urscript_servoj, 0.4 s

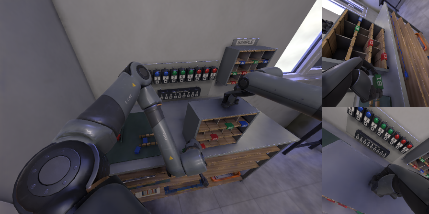R joints 101 32 -89 66 104 -57 15, 687 34 280, -14 -7 -99, 76 63 -16, 0, tips 37 65 100, 25 45 64, 6 40 65, -13 37 59. L joints 97 48 -127 135 28 -85 108, 449 123 101, 14 47 -87, -98 17 -7, 18, tips 16 -22 123, 25 -68 125, 6 -45 63, -14 -43 56. Torso joints 724. Base. Head 37 38. Camera 112 51 643, 63 47 -61, 60 -80 0
servoj([1.7544, 0.5602, -1.5490, 1.1554, 1.8066, -0.9871, 0.2571]) # right
rq_move(255) # right
set_thumb([0.037, 0.065, 0.100]) # right
set_index([0.025, 0.045, 0.064]) # right
set_middle([0.006, 0.040, 0.065]) # right
set_ring([-0.013, 0.037, 0.059]) # right
servoj([1.6860, 0.8437, -2.2162, 2.3636, 0.4926, -1.4910, 1.8783]) # left
rq_move(207) # left
set_thumb([0.016, -0.022, 0.123]) # left
set_index([0.025, -0.068, 0.125]) # left
set_middle([0.006, -0.045, 0.063]) # left
set_ring([-0.014, -0.043, 0.056]) # left
set_torso([0.724])
set_base([0.000, 0.000, 0.0000])
set_head([0.6409, 0.6628])

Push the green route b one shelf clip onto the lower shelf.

servoj([1.7322, 0.5124, -1.5696, 1.1044, 1.8066, -1.0100, 0.2339]) # right
set_thumb([0.036, 0.048, 0.114]) # right
set_index([0.025, 0.044, 0.064]) # right
set_ring([-0.013, 0.037, 0.060]) # right
servoj([1.7460, 0.7951, -2.2360, 2.1857, 0.2750, -1.1697, 1.6300]) # left
rq_move(245) # left
set_thumb([0.018, -0.035, 0.121]) # left
set_index([0.024, -0.056, 0.122]) # left
set_middle([0.006, -0.045, 0.064]) # left
set_base([0.000, 0.000, 0.0001])
